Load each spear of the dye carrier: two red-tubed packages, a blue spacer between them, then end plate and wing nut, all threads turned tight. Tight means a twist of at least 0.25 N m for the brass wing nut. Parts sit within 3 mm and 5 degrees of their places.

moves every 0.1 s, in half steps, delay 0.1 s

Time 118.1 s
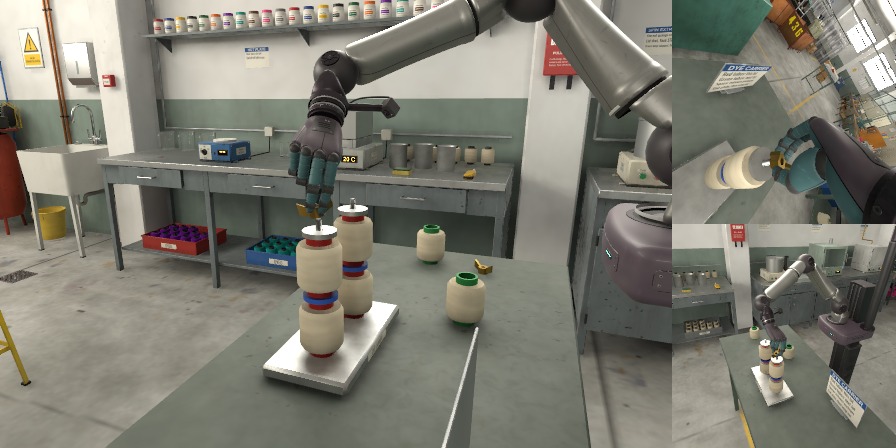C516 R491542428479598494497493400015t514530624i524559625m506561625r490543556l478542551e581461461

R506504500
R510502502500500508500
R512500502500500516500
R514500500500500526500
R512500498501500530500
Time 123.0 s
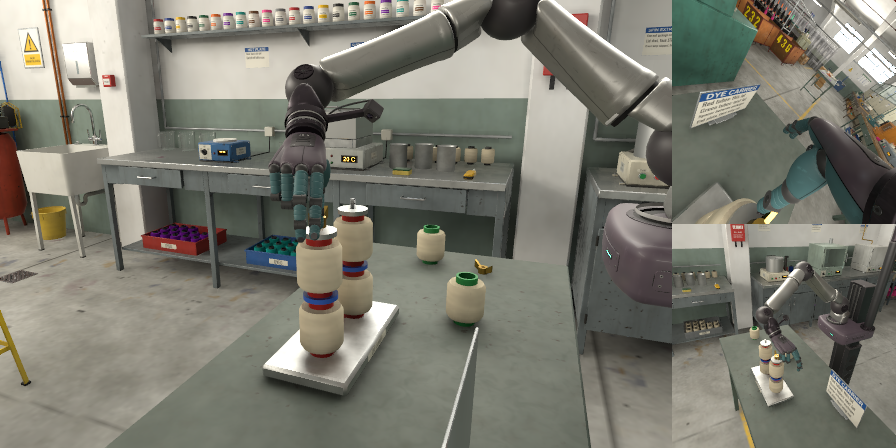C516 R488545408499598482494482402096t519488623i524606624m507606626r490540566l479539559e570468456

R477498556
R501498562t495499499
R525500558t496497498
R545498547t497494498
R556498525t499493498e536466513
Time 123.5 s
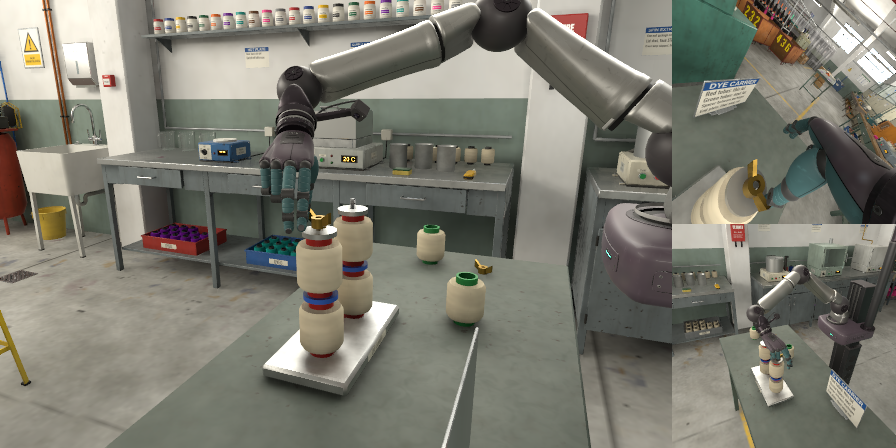C516 R485545419498598482494482402096t512493624i524606624m507606626r490540566l479539559e568472458

R562498505t501494498
R558500481t501495498
R547500459t502497498
R529500447t503501500
R507498440t505503501
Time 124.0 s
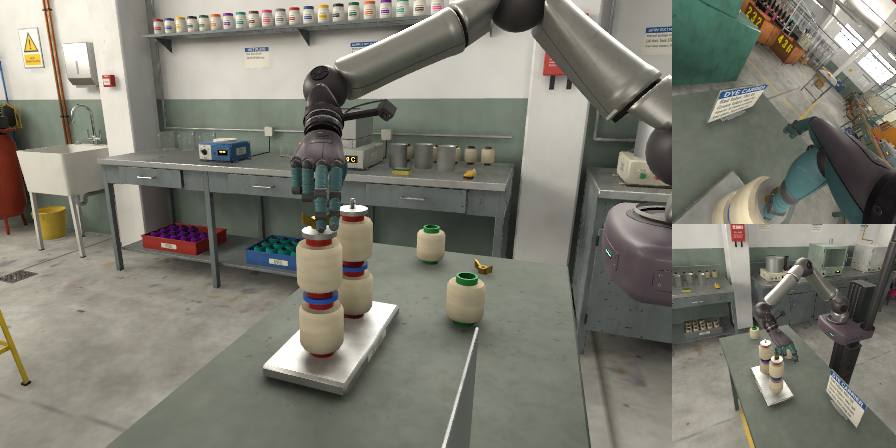C516 R496545417498598483494483402096t510485620i524606624m507606626r490540566l479539559e575465460

R483498444t508505502
R461498455t505507503
R450500475t502506502
R444500497t498505501
R448500521500500500500t494504500
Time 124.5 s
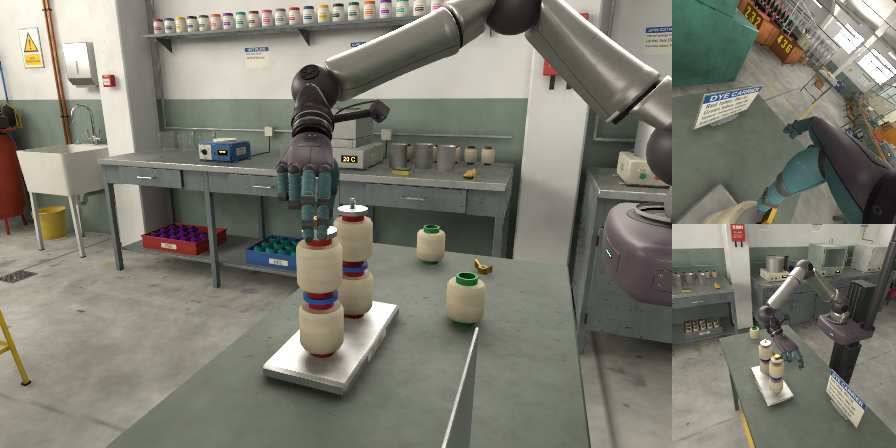C516 R490545408499598482494482402096t519489622i524606624m507606626r490540566l479539559e571466456

R459498543t493503500
R477498556
R501498562
R525498558t498497499
R545498545t503495499
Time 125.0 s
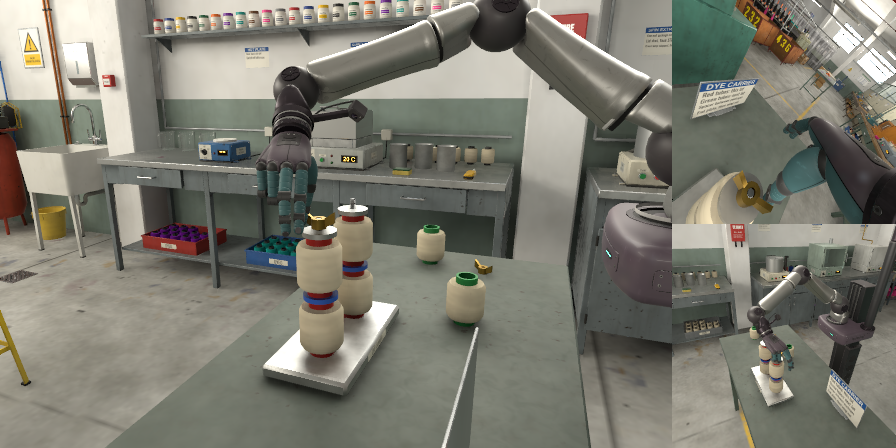C516 R484545415499598482494482402096t514495623i524606624m507606626r490540566l479539559e566473457

R557498527t499495499
R562500505t500495499
R558498481
R547498459t504497500
R529498445t504499500
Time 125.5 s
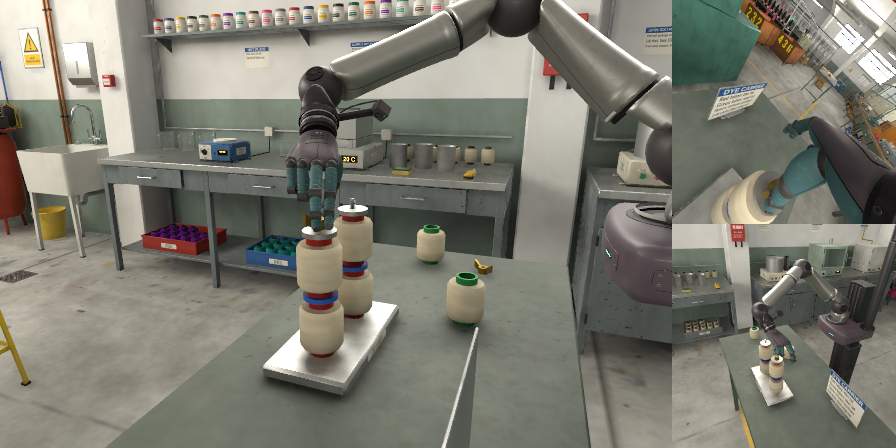C516 R495545419499598483494483402096t510490622i524606624m507606626r490540566l479539559e574467461

R507498440
R483500442t502502501
R461500457t504503501
R450500475t499505501
R444500499t498505501
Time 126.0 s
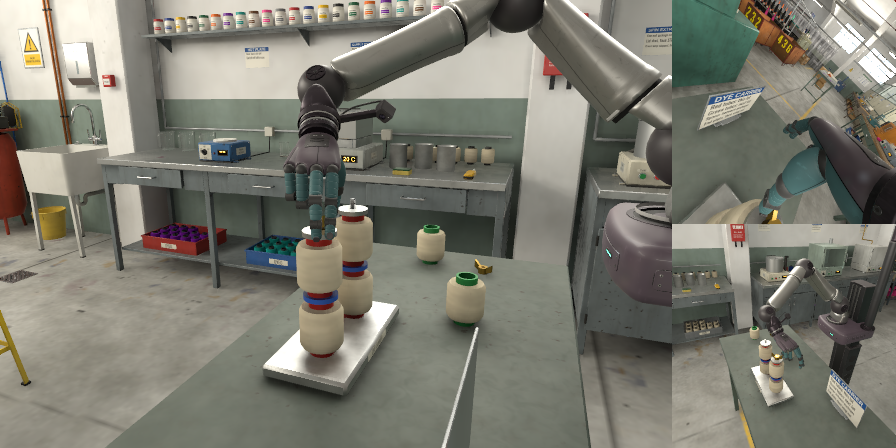C516 R494545409499598483494483402096t516487621i524606624m507606626r490540566l479539559e573465457

R450498521t495504501
R465498537t497502501
R481498540t497500500
R493498528t496499499
Rt501497499
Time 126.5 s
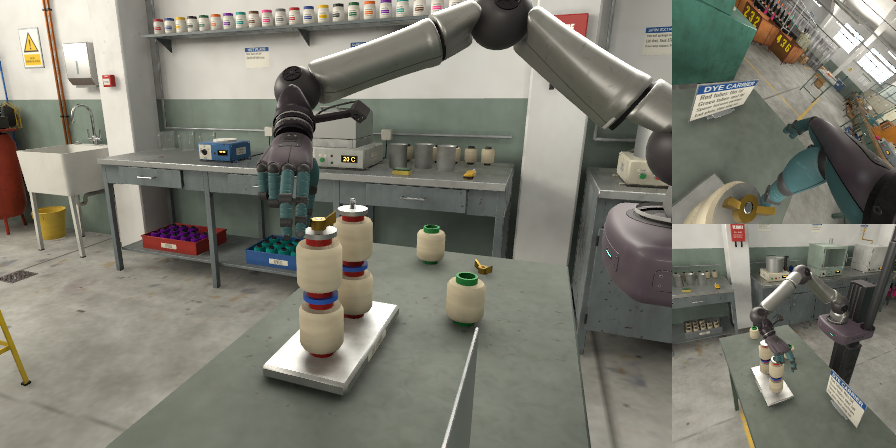C516 R484545413499598482494482402096t516494624i524606624m507606626r490540566l479539559e567472456

R502498506t498496499
Rt499496498
Rt497496498
hold
R502498506t499496499
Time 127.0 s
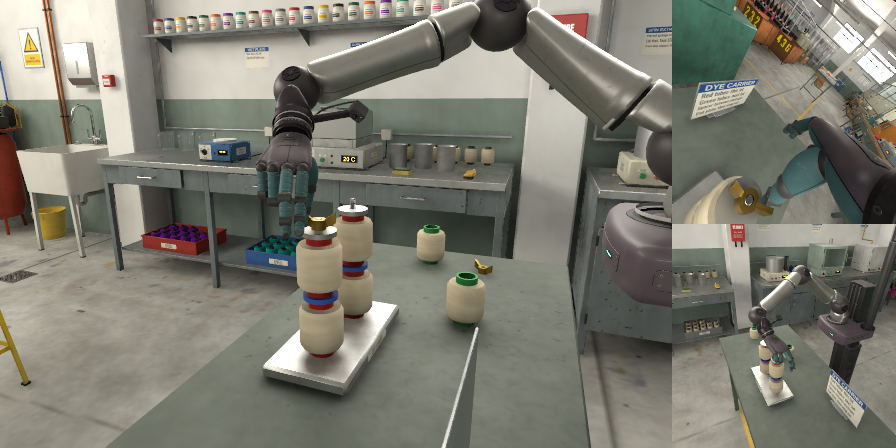C516 R484545414499598483494482402096t514494623i524606624m507606626r490540566l479539559e566473457

R502498516t499497499
R507498528t501497499
R519498542
R535498541t503496499
R553498531t498496499
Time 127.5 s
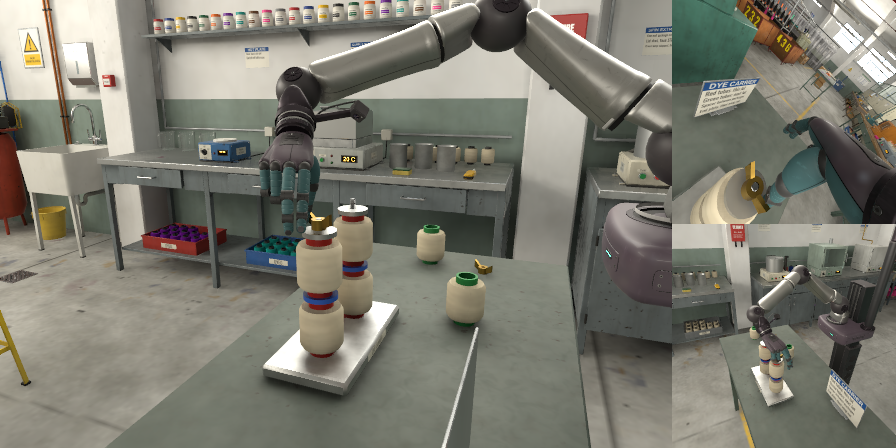C516 R485546418499598483494482402096t514494623i524606624m507606626r490540566l479539559e567473458

R560498511t500496500e538464509
R562498489t500498500
R551500467t504499500
R535500451t501500500
R515498442
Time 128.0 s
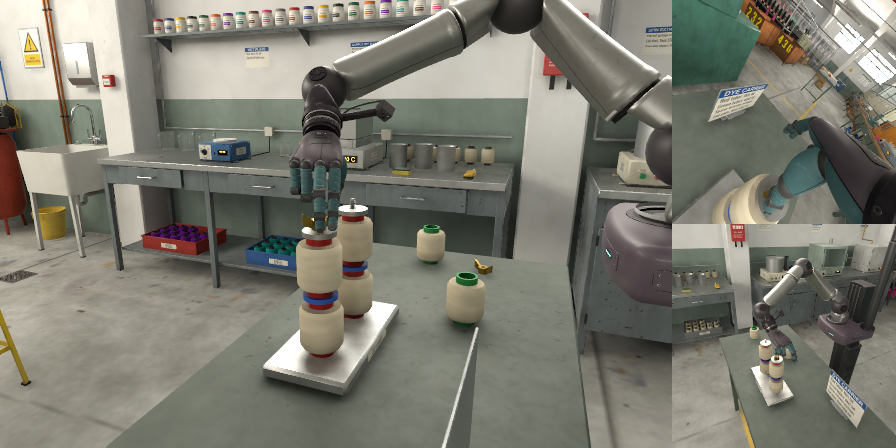C516 R496545418499598483494483402096t511490622i524606624m507606626r490540566l479539559e575465460

R491498442t501502501
R471498451t502503501
R453498467t503504501
R444498487t503504501
R444500511t498504501
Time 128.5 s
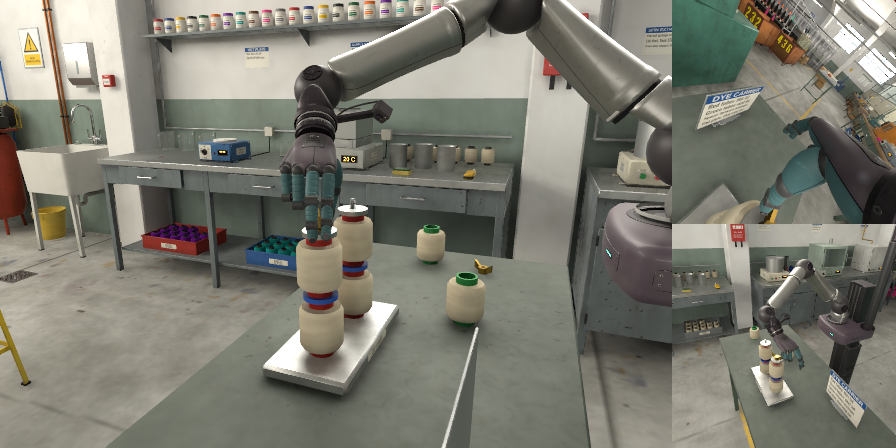C516 R492545408499598483494482402096t517489622i524606624m507606626r490540566l479539559e572466456

R453500533t496503501
R469498551t494502500
R491498558t496500499
R515498560t498498499
R533498551t502495499
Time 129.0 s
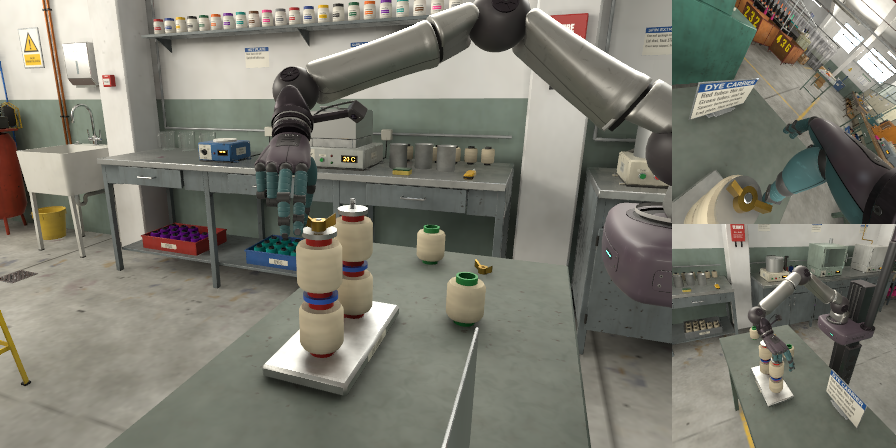C516 R484546415499598482494482402095t515496623i524606624m507606626r490540566l479539559e566473456

R551498535t498495499
R556498513t500495499
R554498493
R544498481t506497500
R532498477t502499500
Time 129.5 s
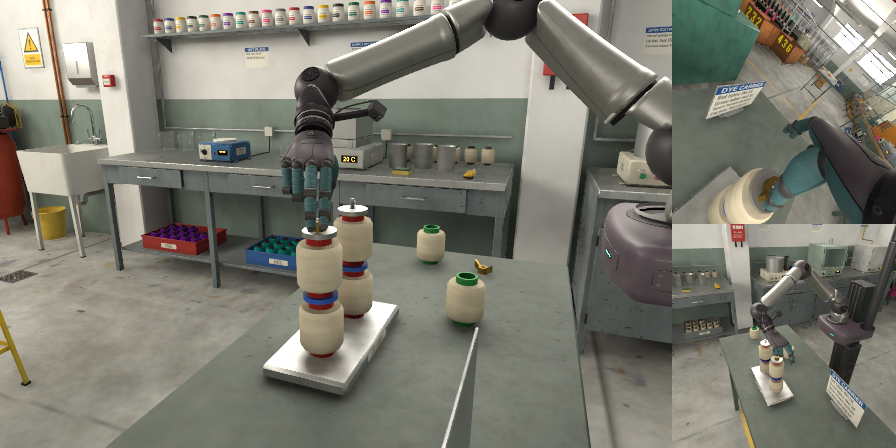C516 R492545420498598483494483402096t511492622i524606624m507606626r490540566l479539559e573468461

R522500480t502500500
R512498486t502501501
Rt505502501
Rt501504501
Rt501504501
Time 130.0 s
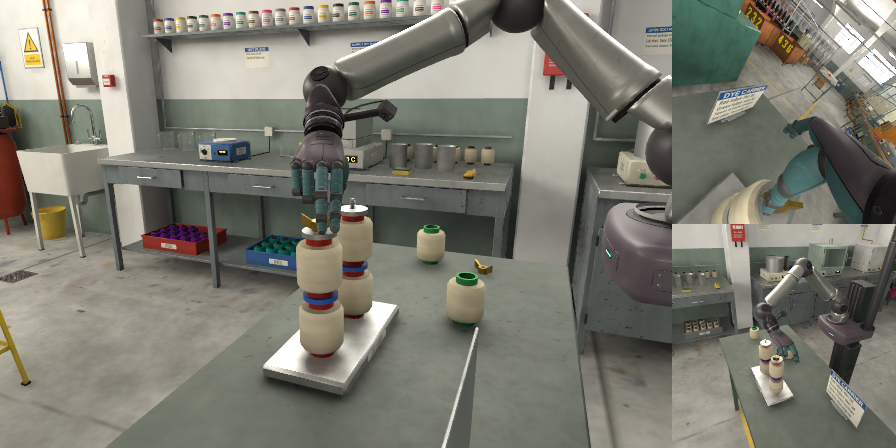C516 R496545417499598483494483402096t513489621i524606624m507606626r490540566l479539559e575465460

Rt501503501
Rt501502502i500496501m500497500
R498498498500512500500t503499502i500484501m500489500
R490498496500528500500m500489500
R486500494500542500500t502500501i500488500m500489500
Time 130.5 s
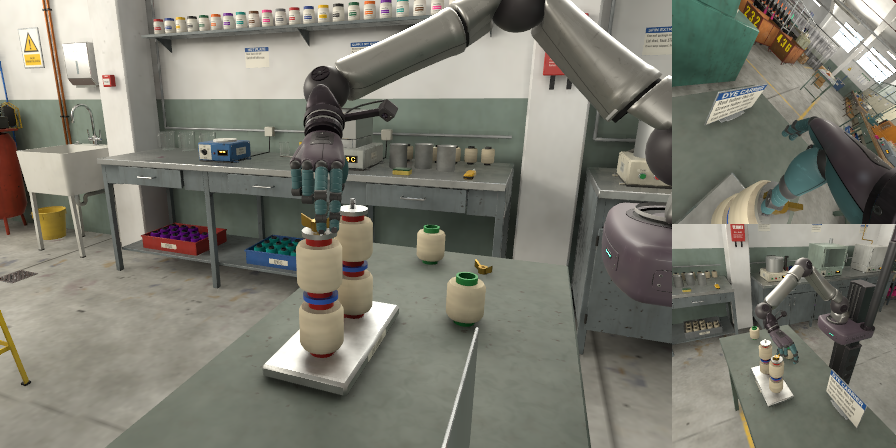C516 R495545417498598483491483402094t513487622i524594626m507599626r490540566l479539559e576465460

R484500494500546500500i500488500m500488500
R484500496500548500500i500488500m500488500
R482498498500548502500i500488500m500488500e524472482
R482498500500550502500i500495500m500488500
R482498500500548502500i500495500m500495500
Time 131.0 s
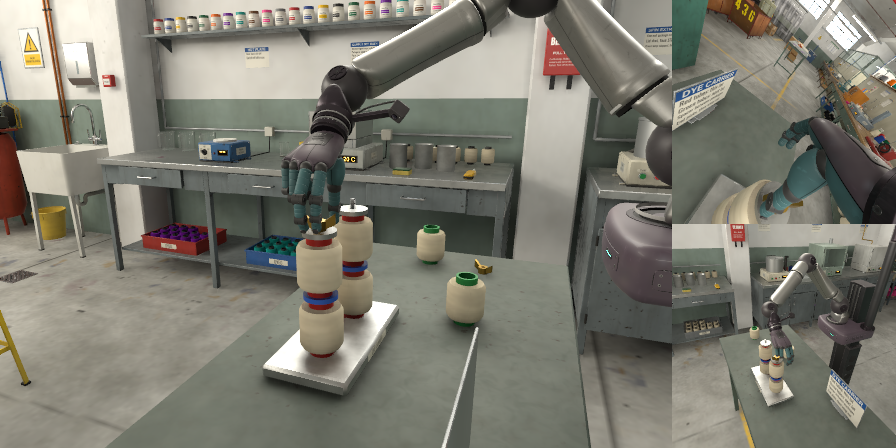C516 R491545416493599484459483410079t514485622i524576625m507580626r490540566l479539559e580460458

R482498500500548500500m500494500
R482500502500548500500t501509503m500498499
R482498504500546500500t502519505i499495499m500494498r500500498l500500498
R484498502500542502500t502530506i499490498m499491497r500500497
R488498502500532502500t501532505i499489497m499490497r500500497l501500497
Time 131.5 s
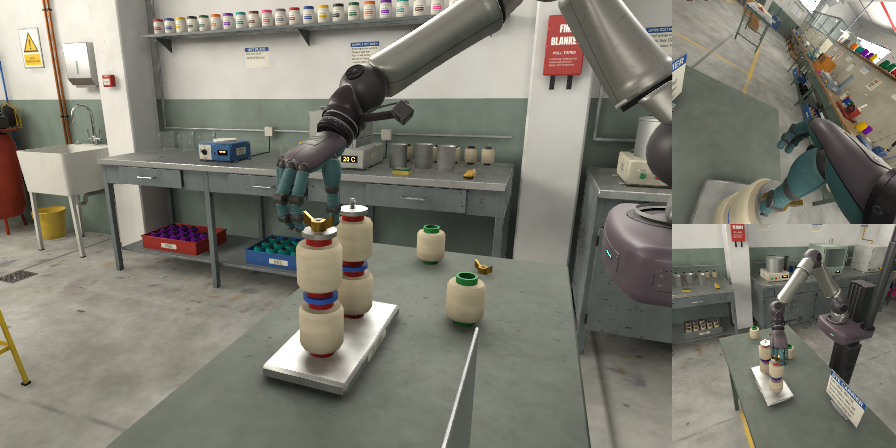C516 R487545417488599488432483429066t515490624i523570625m506571624r490540565l479540558e584454453

R490498500500522502500t501532503i499490498m500490498r500500497
R492498498500512502500t501529501i499492498m500493498r500500497l501500498
Rt500528500m500495499r500500497l500500498
R494498492r500500497l500500498
Ri500499500r500500497l500500498
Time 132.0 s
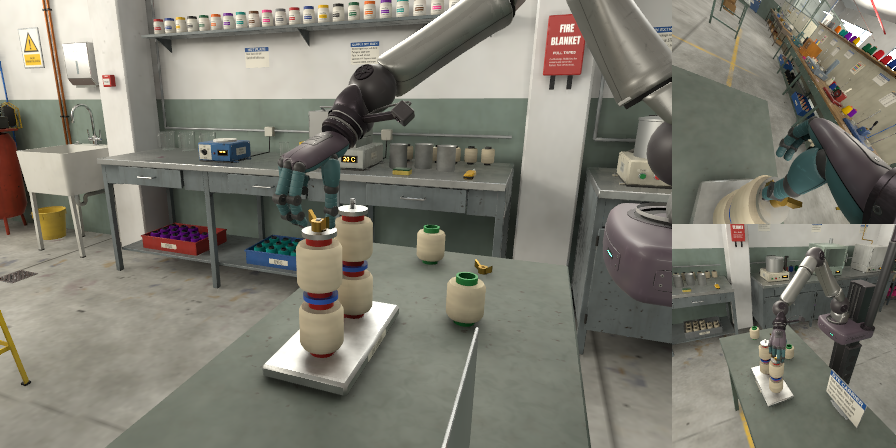C516 R487546418487599490423483439042t516501626i522557622m506559621r490540561l479540555e586452451

Rr500501497l500501498
Rl500501498
hold
Rr499501499l500501499
Rt500526500
Rr499502499l500501499
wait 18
R498498496502500498500
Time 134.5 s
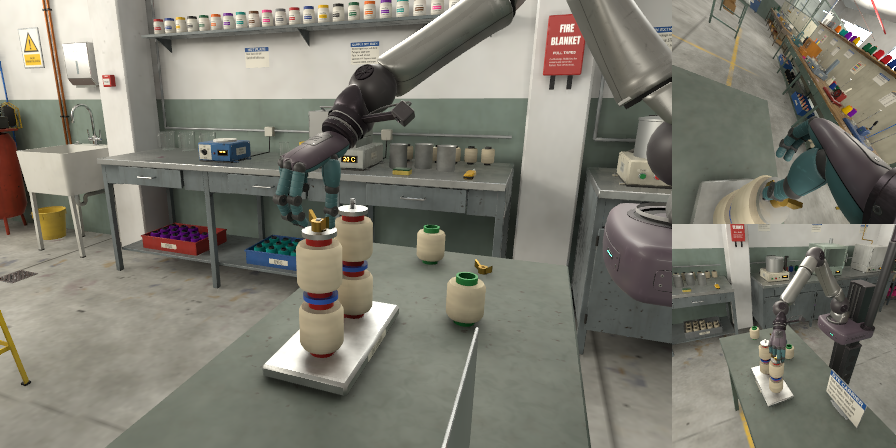C516 R487546418487599490423483439041t516501626i522556622m506558621r490543556l478542551e586452450

R504500500506500494500
R512500508510500488500t500527499i500498500m500498500
R520496512514498484500
R518476512516498480500t501522498i500498500m500498500
R512456508518500480500t501521496i500496500m500495500
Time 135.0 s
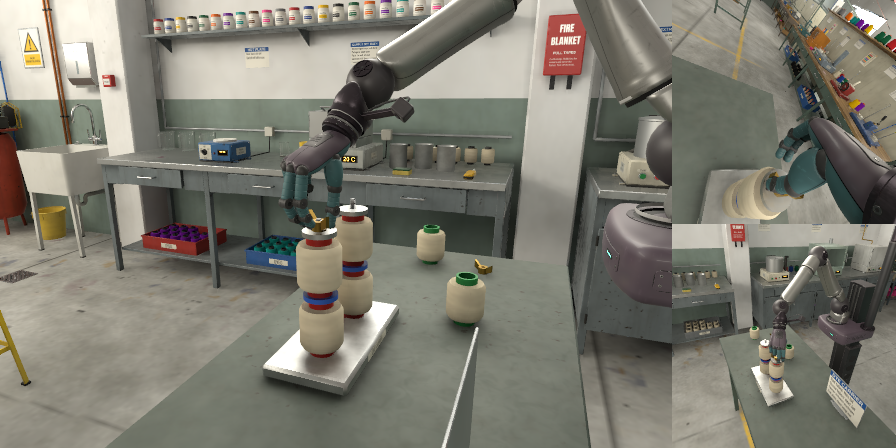C516 R489547420493600495422491438028t516512627i522554622m506556621r490543556l478542551e586450446

R506446504516500484500t499506497i502518503m501516504r500498507l501498506
R504452502512500488500
R504470504t499495500i501516502m500515503
Rt499496501
Rr500500502l500500502
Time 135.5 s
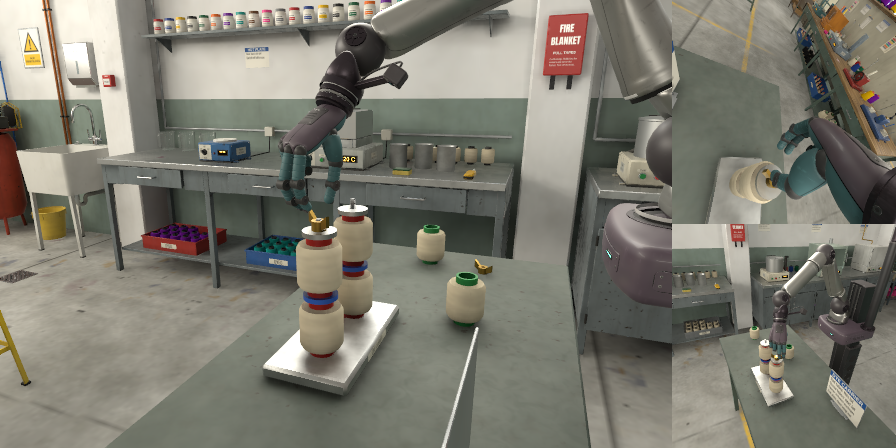C516 R491538421505600504422506438033t515523624i524571625m506571625r490541563l479540557e587447438

hold
Rr500500502l500500502
Rr500500502
R512494508
R526490520l500499501
R547484541
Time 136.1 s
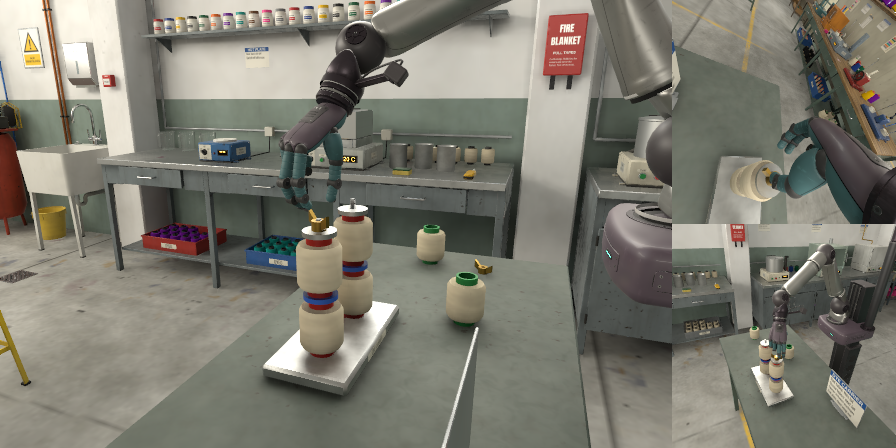C516 R491538422505600504422507438036t515521625i523572625m506572625r490541566l478540559e588447438

R571482563500502500500
R588482580l501500500
R596486592500504500500
R598494598498504500500
R596502602498504500500
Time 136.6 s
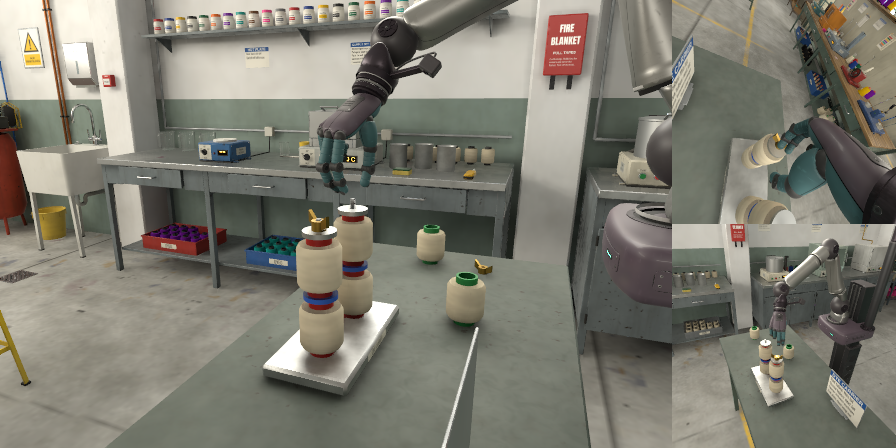C516 R507535436504600505421506439036t515521625i523572625m506572625r490541566l479539560e600442439

R594510604498504500500
R592518604500504502500
R588528606500504502500
R584536606498504500500
R580542607498504500500e505506530
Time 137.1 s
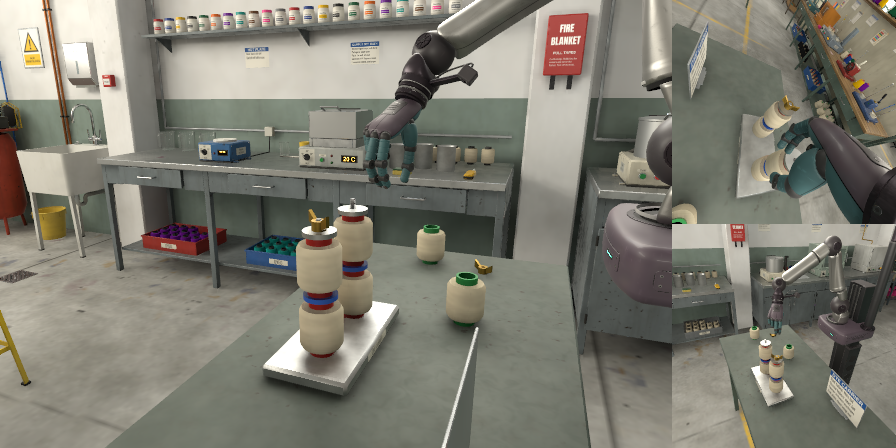C516 R526538458503600503419505441036t515521625i523572625m506572625r490541566l479539560e611439442

R578548607498504500500
R576552605500504502500
R572556607500504502500
R570560605500506502500
R568564605
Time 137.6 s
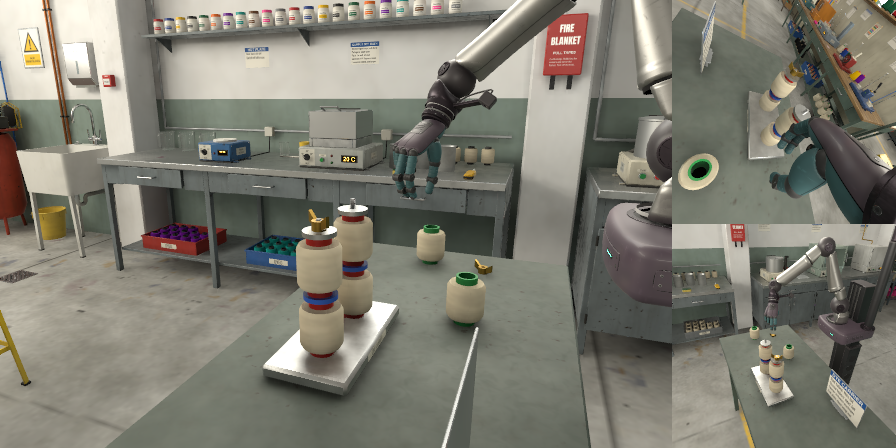C516 R542549481502600502417503444036t515521625i523572625m506572625r490541566l479539560e612441450

R568566603500506500500
R568568601500504500500
R568568599500504500500
R568570599500504502500
R568570599500504502500
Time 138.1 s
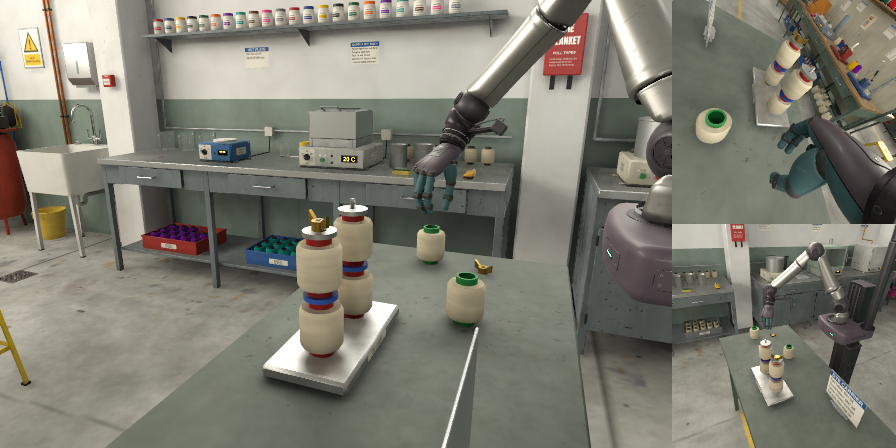C516 R554562500502600501416503446036t515521625i523572625m506572625r490541566l479539560e612449466

R570572597500506502500
R572570593
R576570591500504502500
R580570589500504502500e521568568
R584570584
